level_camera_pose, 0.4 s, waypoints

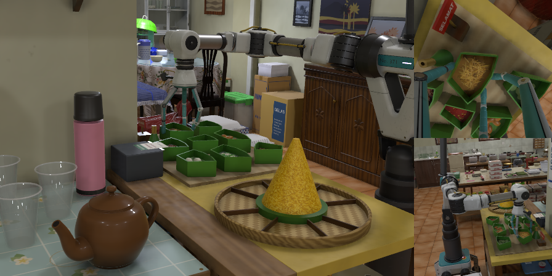R -68 405 1661, 0 100 0, 83 0 55, 71, tips 0 -77 199, 20 14 200, -20 14 200. Base. Camera 463, 1 25 97, 100 -3 0
R483601665500600500583500555071t500500500i500500500m500500500 B500500500

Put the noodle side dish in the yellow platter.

R491586655500600500580500560057t500526502i496481496m504480495
